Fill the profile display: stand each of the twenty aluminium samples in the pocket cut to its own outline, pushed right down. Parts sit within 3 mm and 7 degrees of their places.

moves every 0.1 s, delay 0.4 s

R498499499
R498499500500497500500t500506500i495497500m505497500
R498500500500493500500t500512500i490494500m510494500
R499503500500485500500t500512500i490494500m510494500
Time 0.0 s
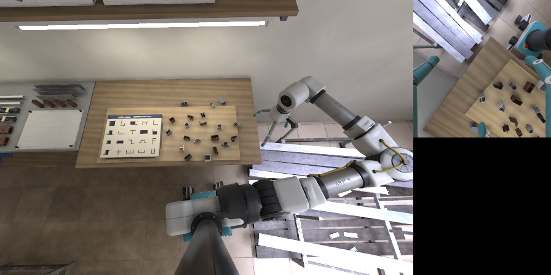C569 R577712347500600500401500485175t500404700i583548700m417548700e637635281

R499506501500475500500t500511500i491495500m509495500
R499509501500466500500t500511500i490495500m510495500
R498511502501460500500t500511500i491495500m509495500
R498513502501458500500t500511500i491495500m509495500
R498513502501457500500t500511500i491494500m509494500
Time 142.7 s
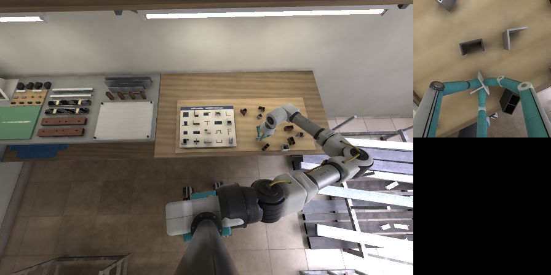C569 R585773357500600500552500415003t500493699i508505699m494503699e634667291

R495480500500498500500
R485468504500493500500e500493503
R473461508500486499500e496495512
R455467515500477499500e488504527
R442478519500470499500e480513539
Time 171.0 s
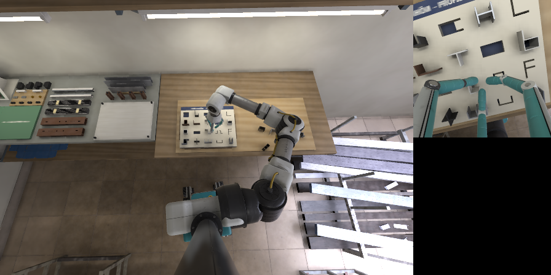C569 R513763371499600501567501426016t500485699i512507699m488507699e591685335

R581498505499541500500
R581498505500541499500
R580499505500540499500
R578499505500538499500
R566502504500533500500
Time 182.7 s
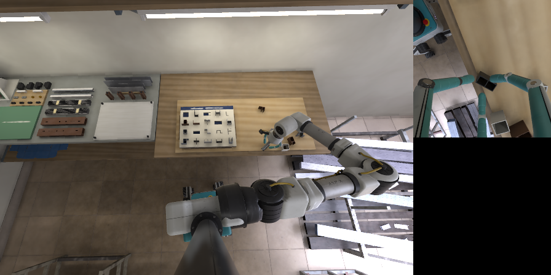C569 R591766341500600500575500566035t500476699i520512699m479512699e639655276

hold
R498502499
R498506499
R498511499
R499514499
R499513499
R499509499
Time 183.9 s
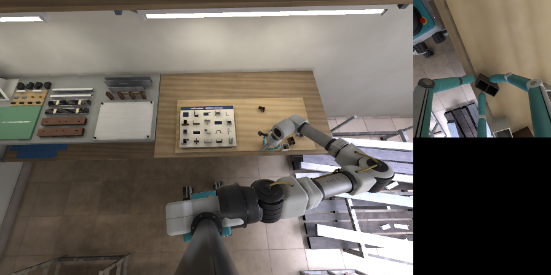C569 R591772341500600500575500566035t500476699i520512699m479512699e639657279

Rt500504500i497498500m504498500
Rt500504500i497498500m504498500
Rt500504500i496498500m504498500
Rt500504500m504498500
Rt500501499i497499499m503498499
Rt500503499i495497498m506497498
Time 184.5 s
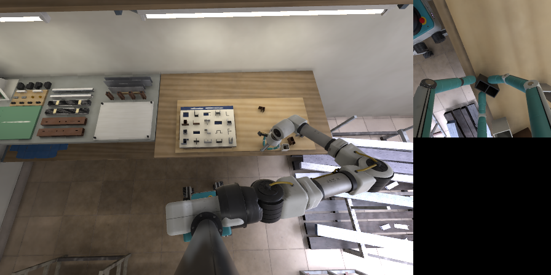C569 R591773341500600500575500566027t500480699i516509699m482510699e639658279

hold
Rt500503499m505498498
Rt500502499i496499498m504498498
Ri496499499
hold
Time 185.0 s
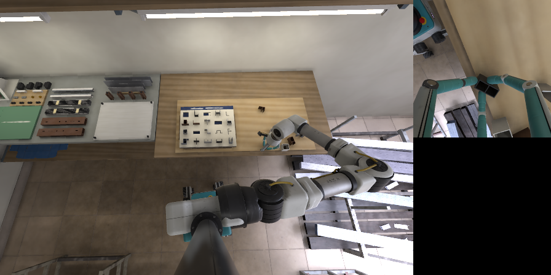C569 R591773341500600500575500566021t500483699i515508699m485508699e639658279

hold
R498490499t500501500m504499499
R495480500500501500500
R485466503500503500500
R471460505500505500500
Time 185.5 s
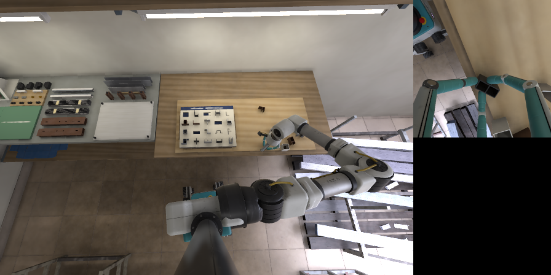C569 R591773341500600500575500566021t500484698i515508699m485508699e639658279

R454466510500508500500
R440478513500510500500e488519538
R432490516499512500500e481526551
R428496517499512499500e475527558
R427498517499512499500
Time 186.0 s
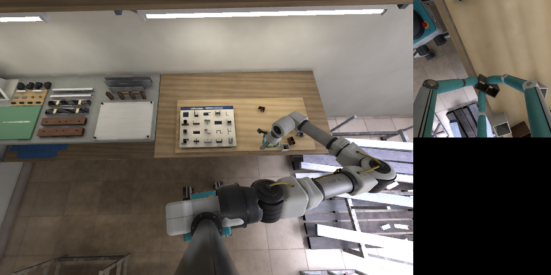C569 R587764342500600500577500564021t500484699i515508699m485508699e639656279

R427499516500513500500
R427499517501513500500i495498498
R427499516501513500500
R427498516501513500500
R427498516500513500500
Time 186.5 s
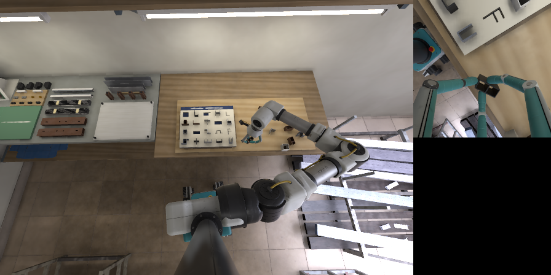C569 R559759348501600499587500550021t500484699i515508699m485508699e630667300

R427498516500513500500
R427499517501512500500
R427499516501512500500e439511537
R428499516501513500500
R428499516500513500500
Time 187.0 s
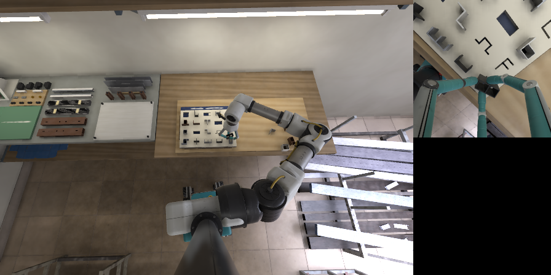C569 R528759355501600499595500532021t500484699i515508699m485508699e609679323

R431501515500512500500
R441508513501510500500
R454515510501508500500
R471519505501505501500i495499499
R485518502
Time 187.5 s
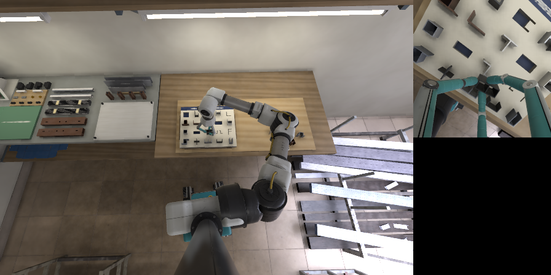C569 R498759363501600499599499513021t500484699i515508699m485508699e582684340

R495512500501501501500
Rm504500499
hold
hold
R499501499m504499499
